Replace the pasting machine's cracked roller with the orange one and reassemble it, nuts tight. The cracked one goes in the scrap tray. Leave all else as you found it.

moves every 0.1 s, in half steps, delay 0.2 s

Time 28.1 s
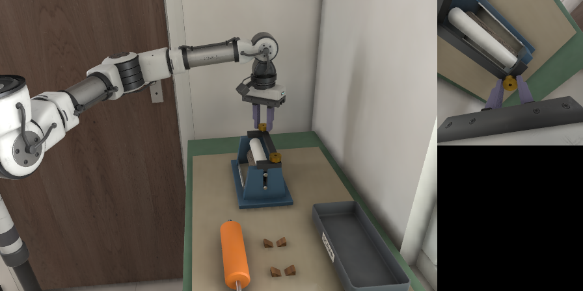C529 R524612480499600500411499545028e436562468

R501498502498390496500
R501498502498390496500e496496502
R501498502500390496500
R501498502500390496500
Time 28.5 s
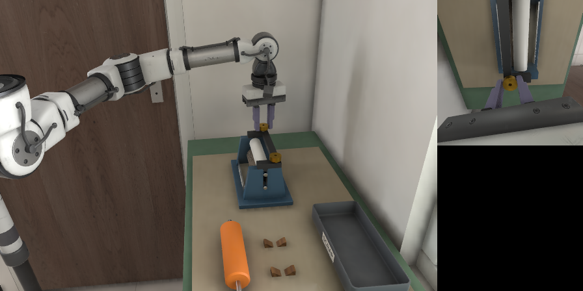C529 R524612480499600500406499465028e436562468

R501498502500394496500e494502502
R501498502501414497500
R501498502501438497510
R501498502501468497500
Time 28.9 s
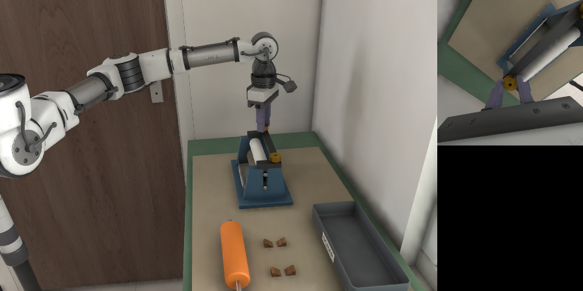C529 R524612480499600500458500409028e436562468

hold
R500500500500514500500e496492500
R499502498500534500500
R500500500501566502500
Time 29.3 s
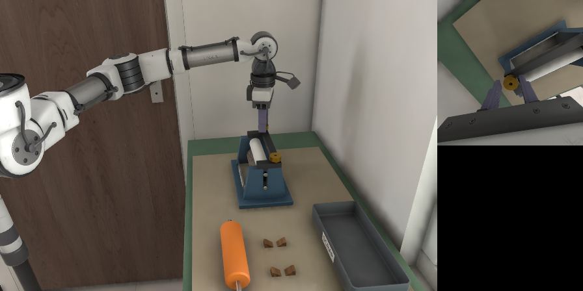C529 R524612480500600500477500403038e436562468

R500500500501594502500e502502499
R500500500501606502500
R500500500503608501500e494498500
R499500498502610499500
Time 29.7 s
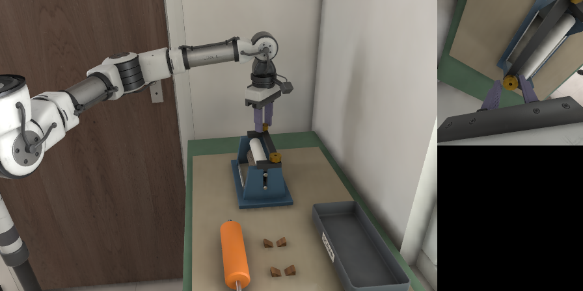C529 R524612480500600500429500429038e436562468

R500500500501610502500e496498500
R500502500501608502500
R500500500501608502500
R500500500501610502500e502496499
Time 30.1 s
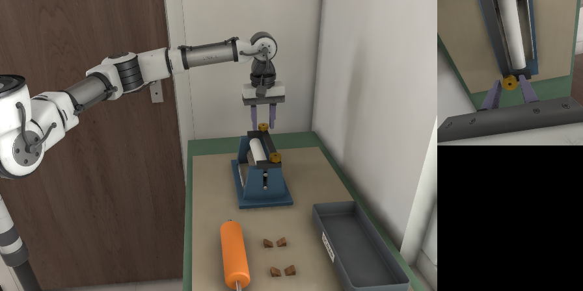C529 R524612480500600500400500503038e435562468

R500498500503610501500
R500500500503608501500
R500502500501608502500e502502499
R500500500501610502500
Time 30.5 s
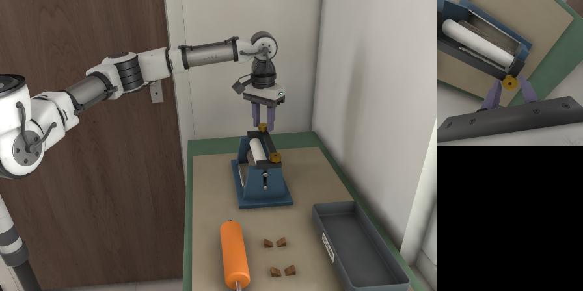C529 R524612480500600500434500575038e435562468

R500498500503610501500e500494500
R500500500503608501500
R500500500501608502500
R500502500501610502500e500500500
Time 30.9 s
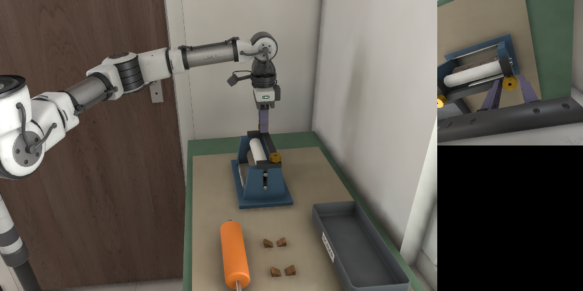C529 R524612480500600500509500600038e435562468

R500500500503610501500
R500498500503608501500
R500500500501608502500e502498499
R500500500501610502500
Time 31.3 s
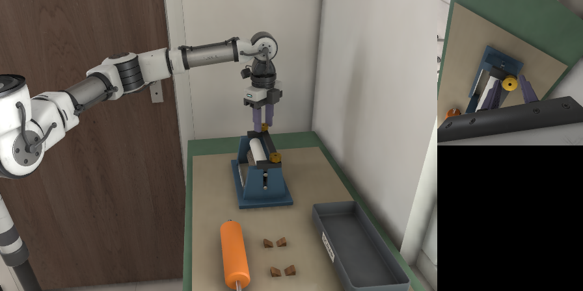C529 R524612480500600500579500562038e435562468

R500500500501610502500
R500500500501608502500e500500500
R500500500500604500500
R500500500500586500500e498494501
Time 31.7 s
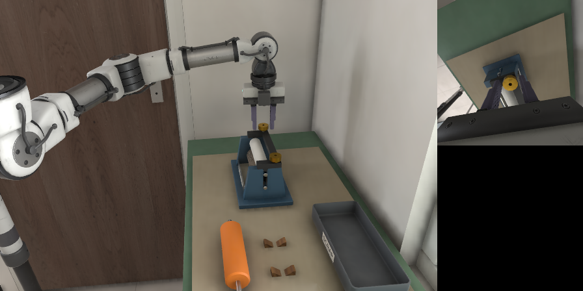C529 R524612480500600500599500485038e436563468

R500502500502562499480
R500500500502534499500
R500500500500512500500
hold
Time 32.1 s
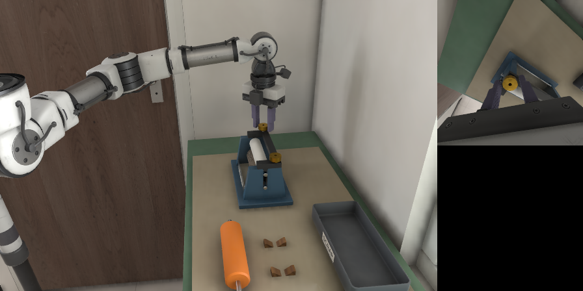C529 R524612480500600500575500434036e435562468

hold
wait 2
R500498500500486500500
R500498500500466500500
R500498500500434500500
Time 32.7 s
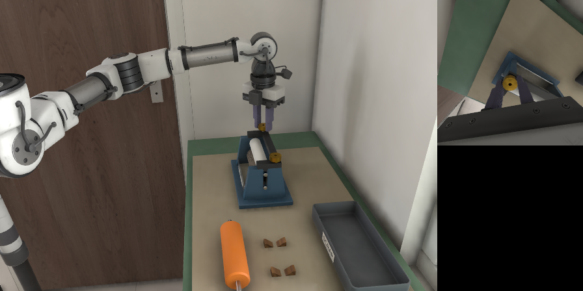C529 R524612480500600500574500433028e435562468

R500498500497406499500e502496499
R500498500497394499500
R500498500499392498500
R500498500499390498500e500496500
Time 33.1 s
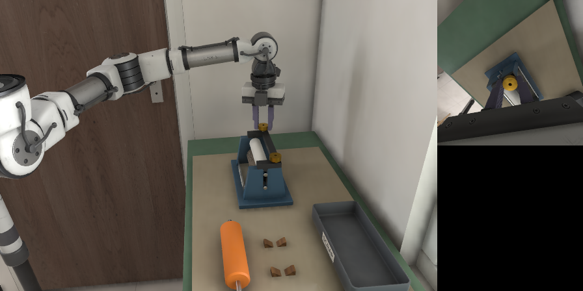C529 R524612480500600500598500482028e435562468

R500498500498390496500
R500498500498390496500
R500498500498390496500e494502502
R500498500499392498500
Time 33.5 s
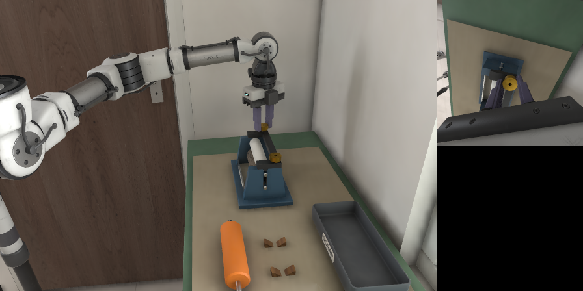C529 R524612480499600500581501559028e436562468

R500498500499392498500e500494500
R500498500499390498500
R500498500499390498500
R500498500499390498500e498500501
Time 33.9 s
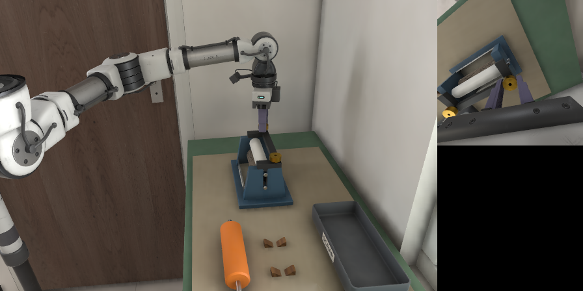C529 R524612480499600500512500599028e436562468

R500498500498390496500
R500498500498390496500e494498502
R500498500499392498500
R500498500499392498500e500498500
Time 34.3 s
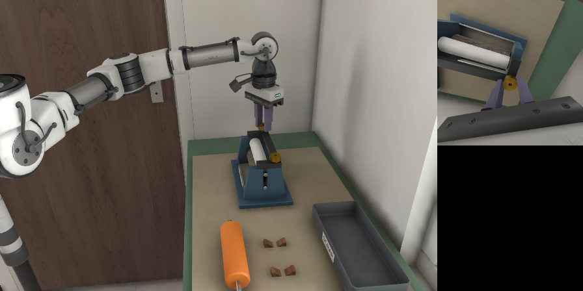C529 R524612480500600500436500576028e436562468

R500498500498390496500
R500498500498390496500e496498502
R500498500498390496500
R500498500498390496500e496496502
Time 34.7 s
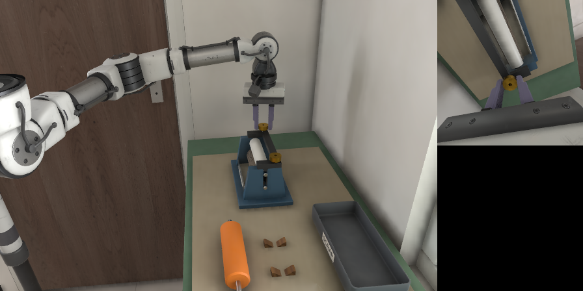C529 R524612480499600500400499506028e436562468

R500498500498390496500
R500498500498392496500
R500500500499396498500e498500501
R500500500500414500500
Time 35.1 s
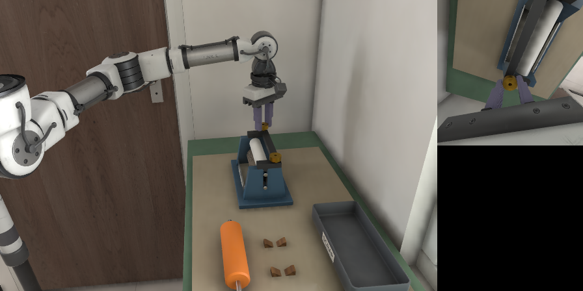C529 R524612480500600500428500431028e435562468

R500500500500438500500
R500500500500466500500
hold
hold
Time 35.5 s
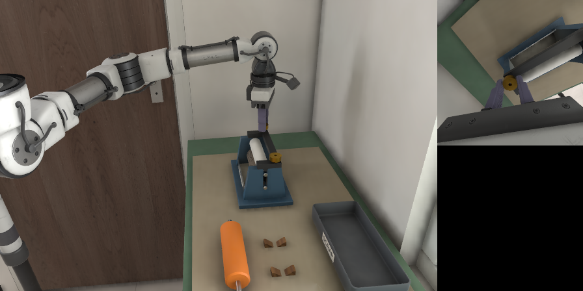C529 R524612480500600500476500403028e435562468

hold
R500496500e496490500
R500490500
R500486500
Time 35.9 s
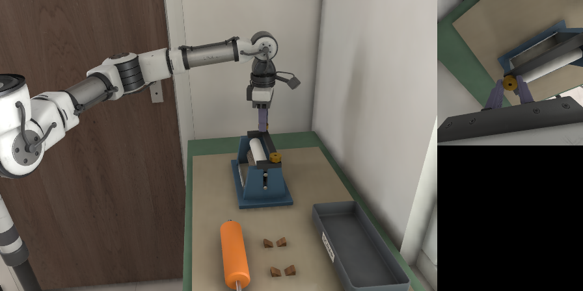C529 R524612480500600500478500402028e436562468

R500488500
R500490500
R500490500
R500492500
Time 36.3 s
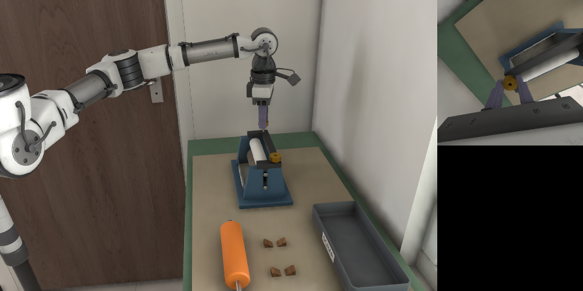C529 R524609480500600500478500402028e436560468

hold
hold
hold
R495488493500508500500
R487478484500522500500
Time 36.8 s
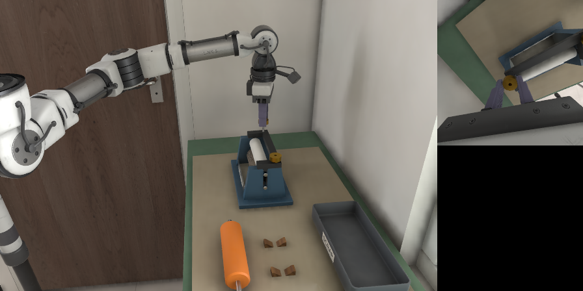C529 R524608480500600500478500402028e436559467

R474482467500548500500
R463494450500572500500e460500514
R454502439501588502500e454498514
R450502434501596502500e451502513
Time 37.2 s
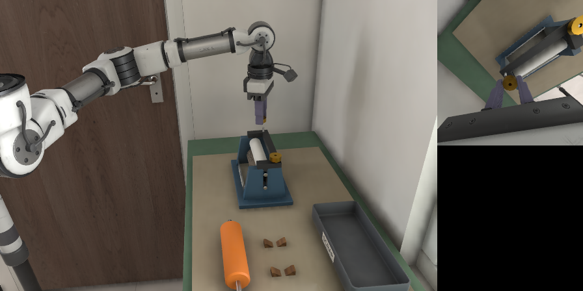C529 R521605477500600500460500408028e432559469

R446500431499598503500e453512512
R446502431499600503500e459512510
R448502430499600503500e464508508
R448502430499600503500e468510506
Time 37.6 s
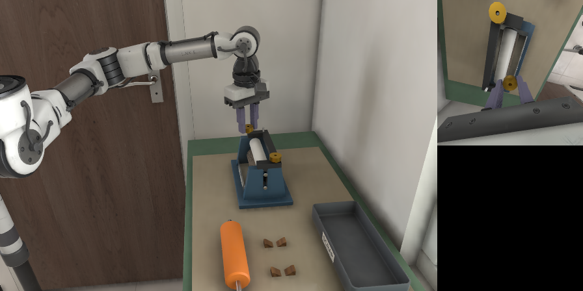C529 R511605463501600501411501455028e422560472

R446500431499600503500e472512505
R446502431501600502500e469502504
R449502432501600502500e468478502
R450502434499598503500e473482502
